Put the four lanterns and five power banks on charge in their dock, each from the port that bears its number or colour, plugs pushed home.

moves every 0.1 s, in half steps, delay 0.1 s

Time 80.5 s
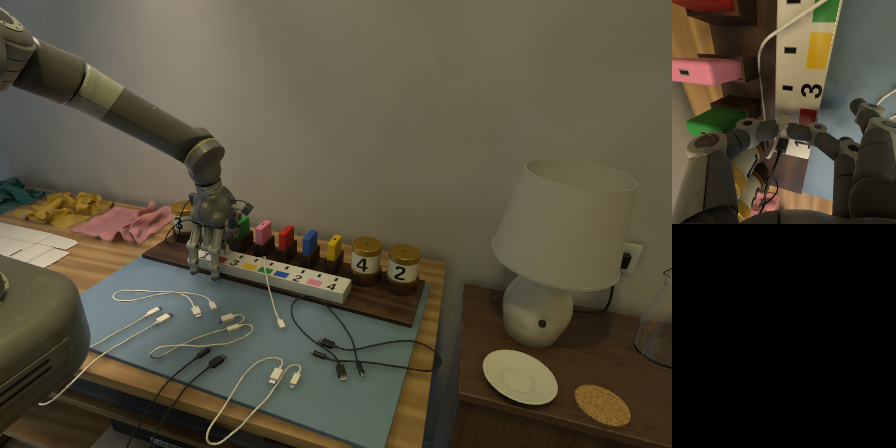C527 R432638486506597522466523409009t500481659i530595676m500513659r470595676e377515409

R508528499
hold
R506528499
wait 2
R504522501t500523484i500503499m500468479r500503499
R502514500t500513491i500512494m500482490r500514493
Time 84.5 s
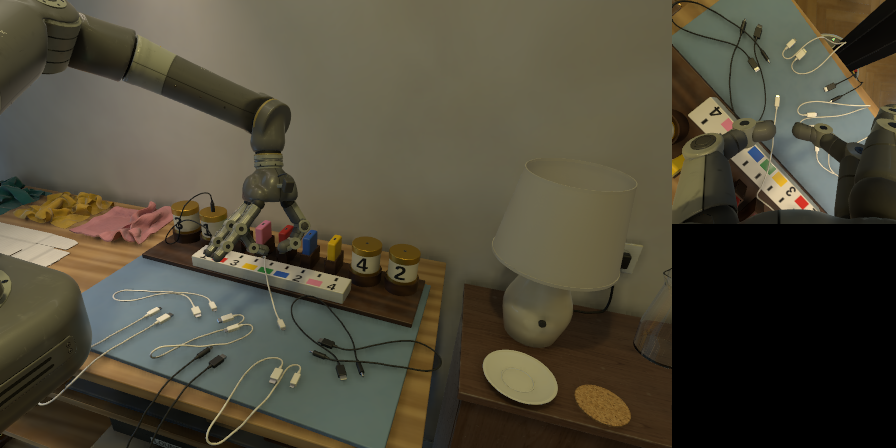C527 R471616438508591459410489459019t500478658i530622659m500520660r470625657e393509412

R505596495484520489500
R503588494489514492500
R501572496
R503554496500502498500
R500534498500500500500
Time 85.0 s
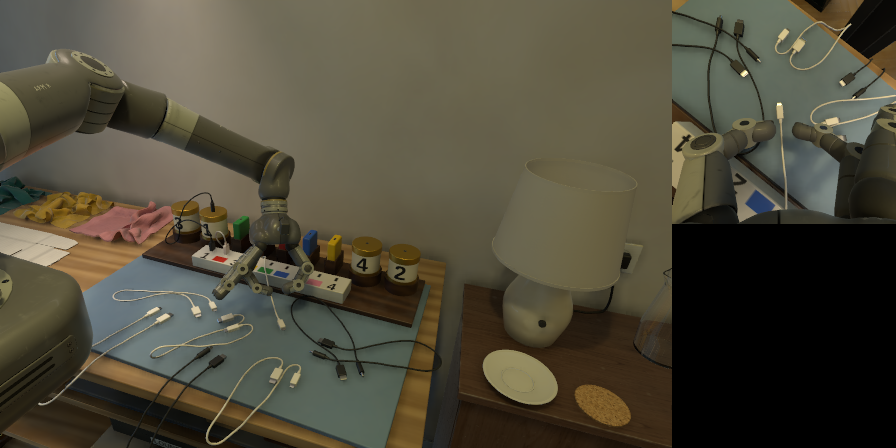C527 R473640436508584447404492473019t500478658i530622659m500520660r470625657e402531416

R500518500
R502508500
hold
hold
hold
hold
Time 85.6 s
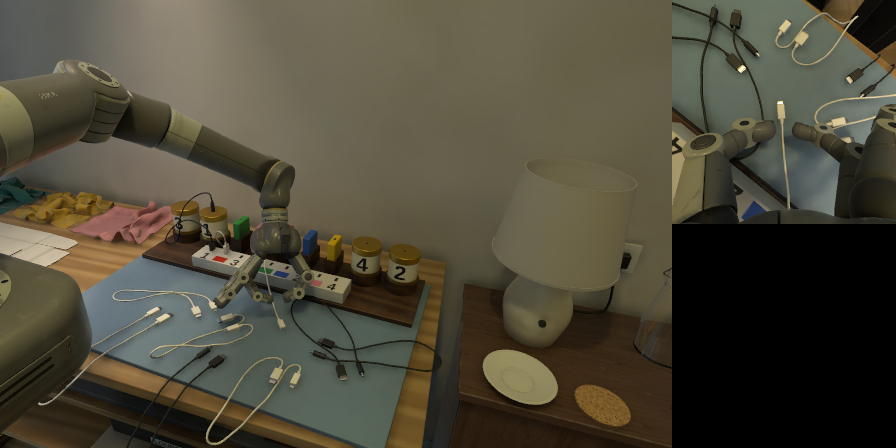C527 R473643436508584447404492473019t500478658i530622659m500520660r470625657e403535416

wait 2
R499512494500494500500
R500526488500488500500
R500532486500486500500
R500530490500486500500
R499526492500490500500
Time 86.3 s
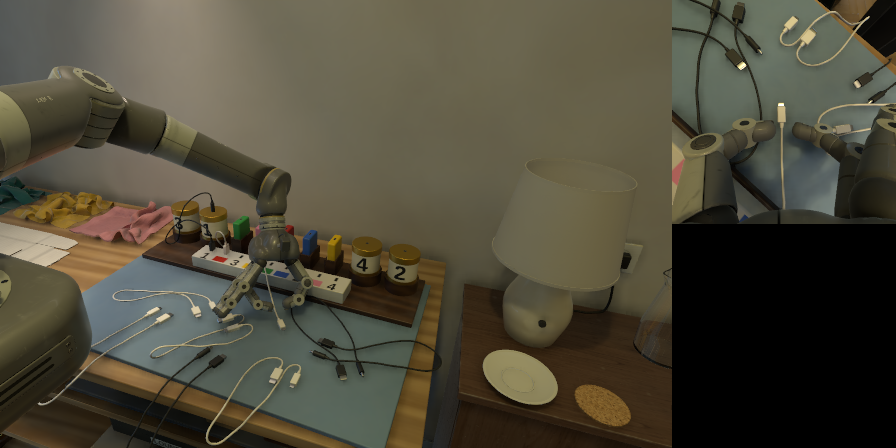C527 R473648434512584448406492466019t500478658i530622659m500520660r470625657e400538416

R501520496
R500516498
R500514500
hold
hold
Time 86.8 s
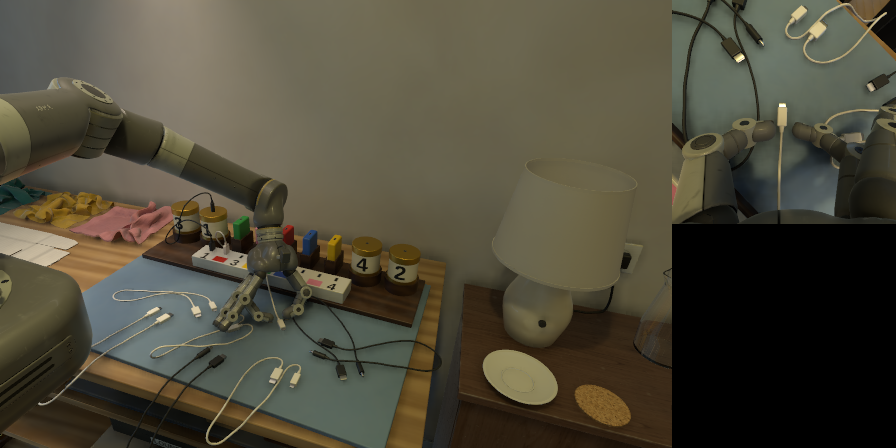C527 R473654433514584448408492462019t500478658i530622659m500520660r470625656e400542416

Rr500499501
hold
Rt500499500
hold
Rr500498502
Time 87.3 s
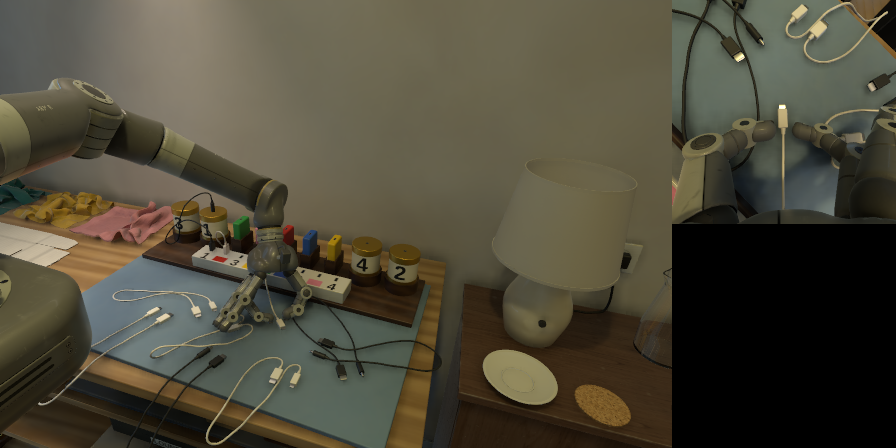C527 R473654433514584448408492462019t500478658i530622659m500520660r470626656e400542416

R500502502
hold
hold
Rt500504501i500503498m500495500r500499501
hold
Rt500505500m500495500
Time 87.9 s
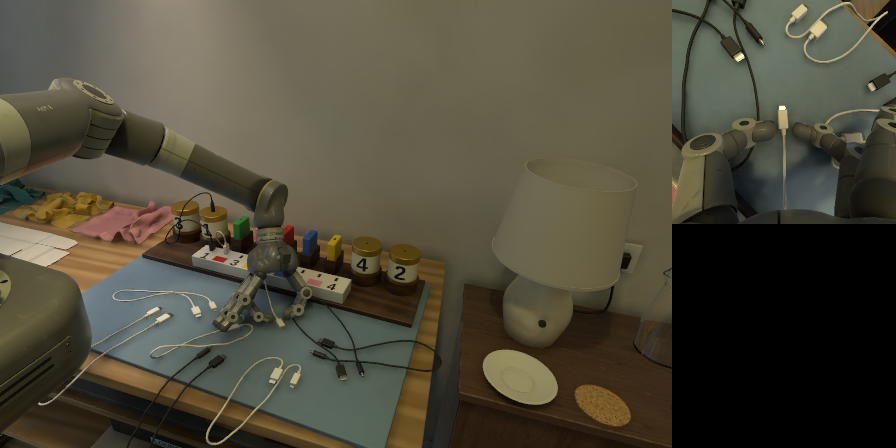C527 R473654433514584448408492462018t500478658i530623659m500520660r470626656e400542416

Rt500504500m500495500
Rt500504500m500495500
Rt500504500m500499500
Rt500500499m500499499
Rt500503498i500497502m500494497r500497502
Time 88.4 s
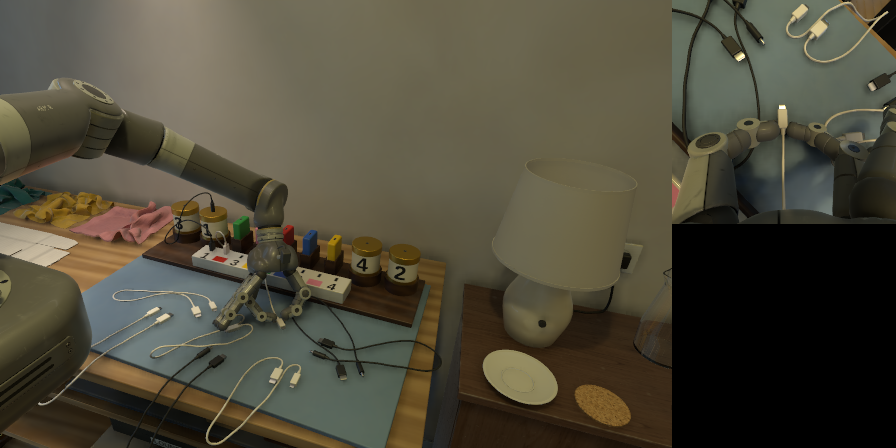C527 R473654433514584448408492462008t500483659i530624657m500514661r470626656e400542416

Ri500494505r500495504
Rr500495505
Ri500496503r500493506
Ri500495504r500493506
Rm500495498r500493506
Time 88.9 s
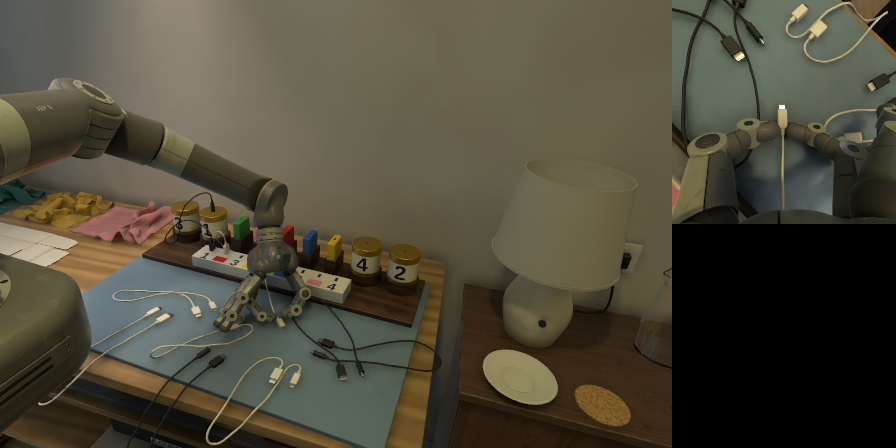C527 R473654433514584448408491462006t500483658i530619661m500512660r470624658e400542416

R500498500
R500488500
R502478500i500498502m500494497
R502466500t500504498i500497502m500493497r500496503
R500460500500500498500i500494504r500495503
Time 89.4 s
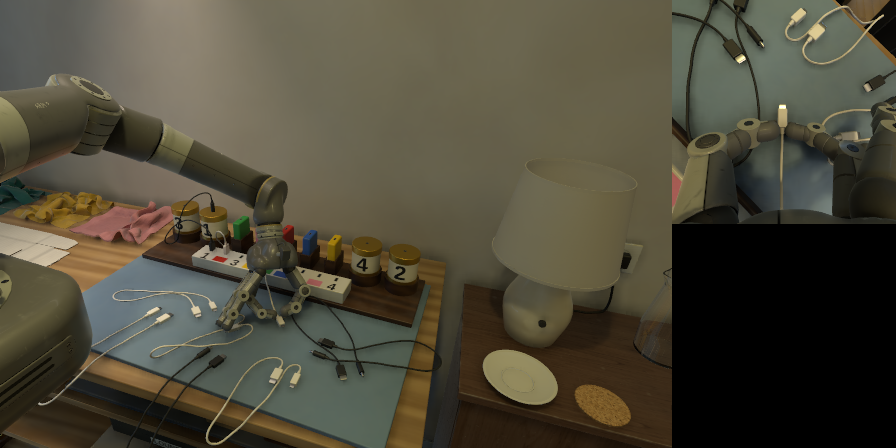C527 R473651433514585448408492462006t500483658i530615665m500512660r470618663e399540416

R500462500i500492505r500493505
R498470500i500492505m500493496r500492505
R500478500i500492505r500492505
R502486498i500492505r500492505
Ri500492504r500492505
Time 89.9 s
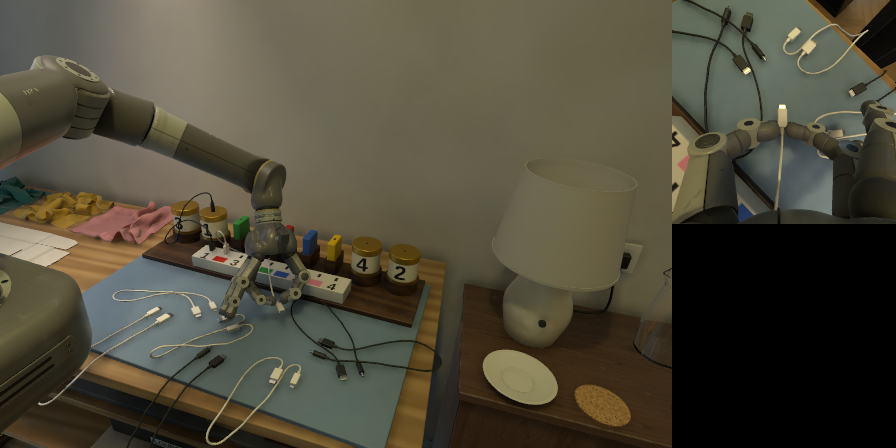C527 R473642433515585449408493462006t500483658i530605671m500512660r470608669e396533416

Rr500492504
hold
R500500500i500497501r500496502
R500504500r500496502
R500518498
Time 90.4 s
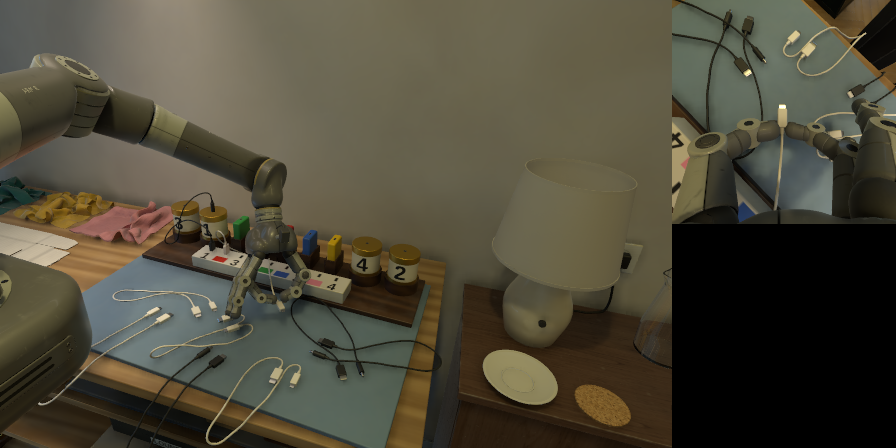C527 R473641433515584449408493462006t500483658i530596676m500512660r470598675e396533416

R500530498
R500530498
R500526500
R498524500
R498526498t500505497m500492495
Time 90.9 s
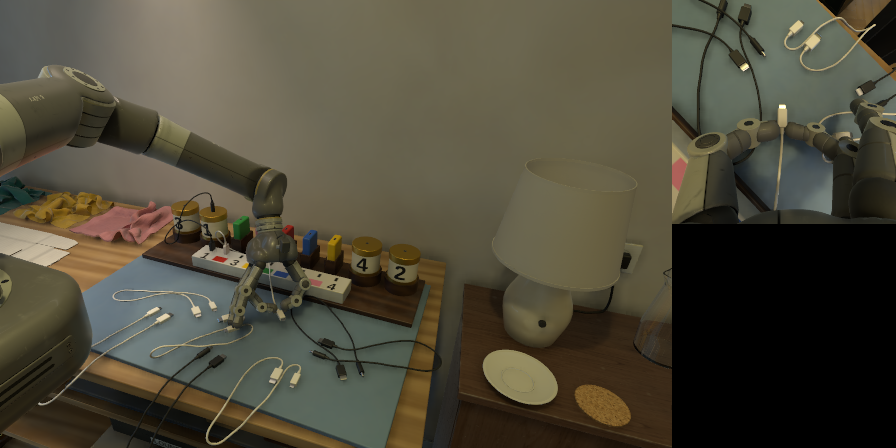C527 R473647433515584448408492461006t500483658i530595676m500512660r470596676e398537416

R498530498t500506497m500490495r500497501
R500526498t500507496m500489494
R498522498t500508495m500487493
Rt500509495m500486492
Rt500510494m500485491
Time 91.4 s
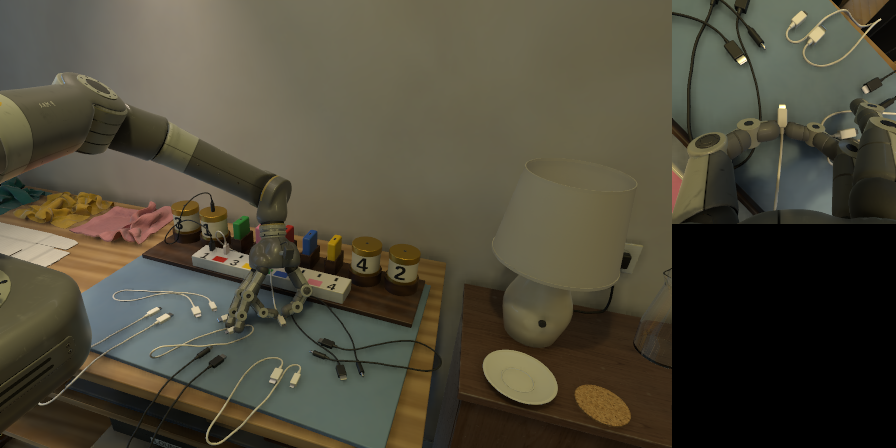C527 R473651433511585448408489462005t500483658i530595676m500511660r470601673e402540416

Rr500494503
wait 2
Rt500509495i500501500m500486492r500497502
Rt500501497i500510495m500496496r500502499
Rt500490499i500517491m500512499r500514492
Rt500483500i500525484m500521500r500521486
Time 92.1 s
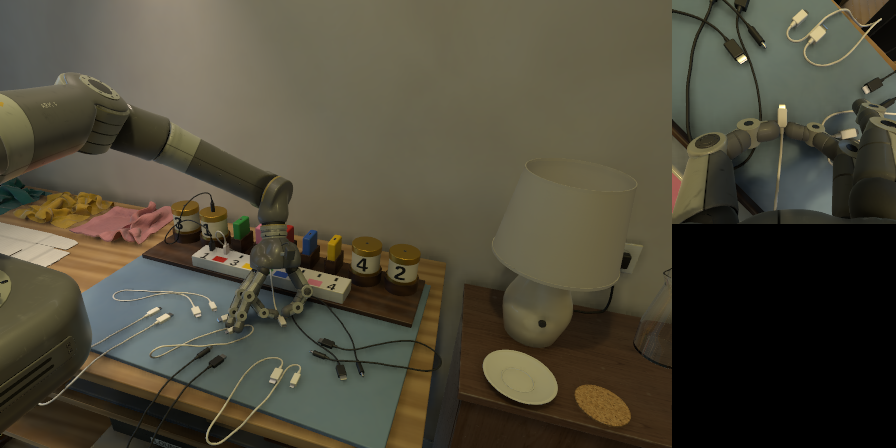C527 R474652433511585448408488462006t500482658i530600674m500511660r470602672e402540416

R492514499t500483501m500522501r500522485
Ri500513489m500513501r500521485
Rr500518487
Rt500498500r500511490
Ri500502499r500501498
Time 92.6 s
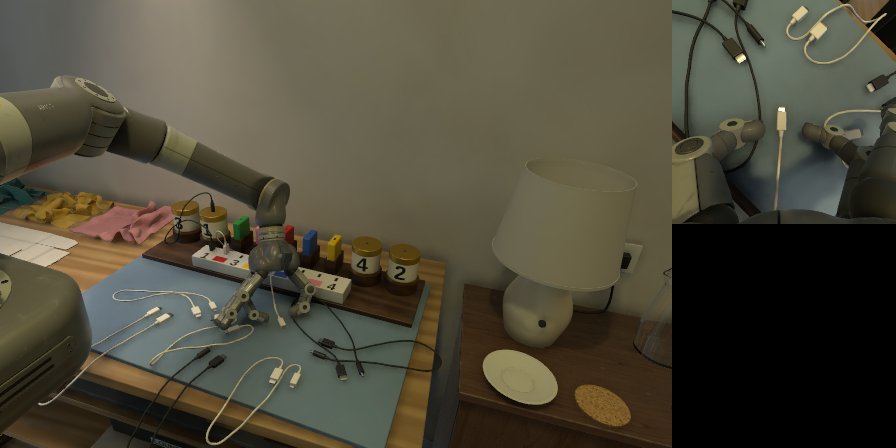C527 R473653433513585448408491462045t500464658i530623658m500533660r470625657e401541416

Rr500499501
hold
Rt500502501
R496498501
R495486505t500503500
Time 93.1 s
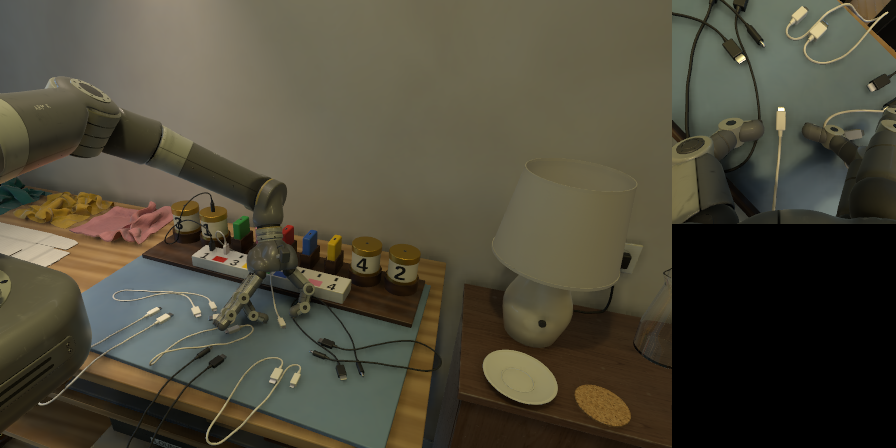C527 R473653433515584449408493462046t500463658i530625657m500533660r470626656e399541416

R495474507
R496464509t500501500
R496462509
R497470508t500499500
R499482506
